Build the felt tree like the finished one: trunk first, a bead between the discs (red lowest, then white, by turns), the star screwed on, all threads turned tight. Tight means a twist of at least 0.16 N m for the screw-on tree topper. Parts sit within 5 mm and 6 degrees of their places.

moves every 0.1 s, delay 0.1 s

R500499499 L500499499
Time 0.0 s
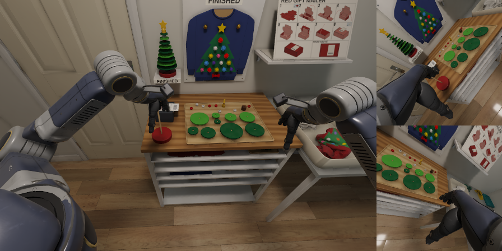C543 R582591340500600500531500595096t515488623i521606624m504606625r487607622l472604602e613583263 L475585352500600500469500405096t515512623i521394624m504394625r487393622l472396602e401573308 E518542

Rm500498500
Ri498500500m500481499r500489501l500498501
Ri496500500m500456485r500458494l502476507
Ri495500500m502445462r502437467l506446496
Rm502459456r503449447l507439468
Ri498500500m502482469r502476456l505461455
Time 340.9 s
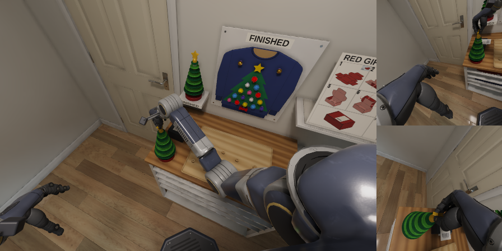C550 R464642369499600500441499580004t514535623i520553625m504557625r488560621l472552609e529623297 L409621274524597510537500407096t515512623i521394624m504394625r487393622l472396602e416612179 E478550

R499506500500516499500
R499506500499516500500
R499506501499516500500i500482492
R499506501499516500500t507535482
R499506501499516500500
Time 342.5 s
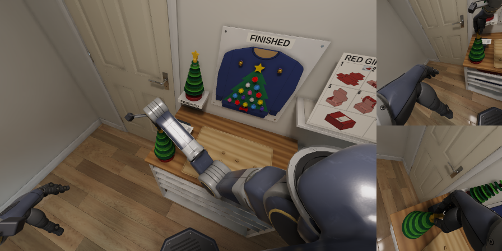C550 R464642369500600499479501598012t511530624i518554624m505560625r487566621l472555609e524622295 L410621274524597509537500407096t515512623i521394624m504394625r487393622l472396602e417612178 E478550

R501481498t503486500i502520501m500515500r500512500l500522500e498495508
R501470496t503490501m499511500e496493511
R502463492t502496500i502508500m499505500r500501500
R503469475i502503500l501503500
R504481457m500501500
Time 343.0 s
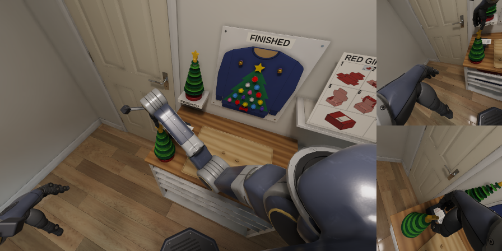C550 R464630367500600500479500598044t515516624i520575625m504575625r487579621l472578609e522619299 L410621274524597509537500407096t515512623i521394624m504394625r487393622l472396602e417612178 E478550

R505490448
R506494446
R506496447
R505497450
R505498460
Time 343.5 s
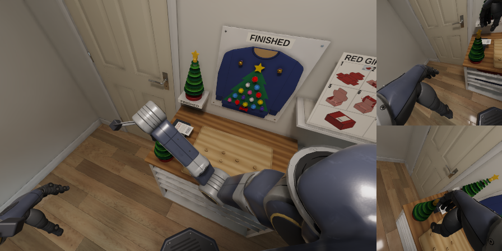C550 R466623341500600500479499598044t515517624i521576625m504576625r487577622l473579610e524624289 L410621274524597509537500407096t515512623i521394624m504394625r487393622l472396602e417612178 E478550

R504499471
R502499485
R501500495
hold
hold
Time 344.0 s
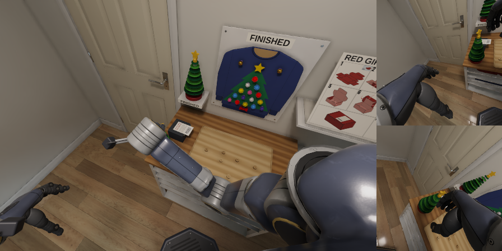C550 R467623328500600500479500598044t515517624i521576625m504576625r487577622l473579610e525627285 L410621274524597509537500407096t515512623i521394624m504394625r487393622l472396602e417612178 E478550

hold
hold
hold
hold
hold
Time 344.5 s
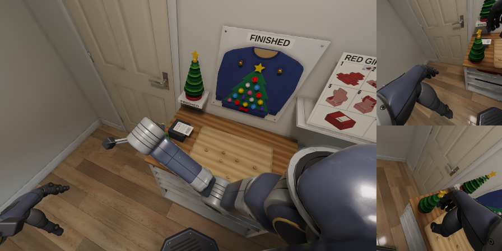C550 R467623328500600500479500598044t515517624i521576625m504576625r487577622l473579610e525626285 L410621274524597509537500407096t515512623i521394624m504394625r487393622l472396602e417612178 E478550

hold
hold
hold
hold
hold
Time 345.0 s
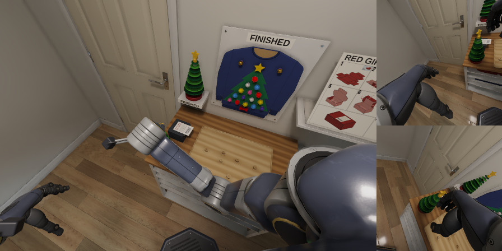C550 R467623328500600500479500598044t515517624i521576625m504576625r487577622l473579610e525626285 L410621274524597509537500407096t515512623i521394624m504394625r487393622l472396602e417612178 E478550

done
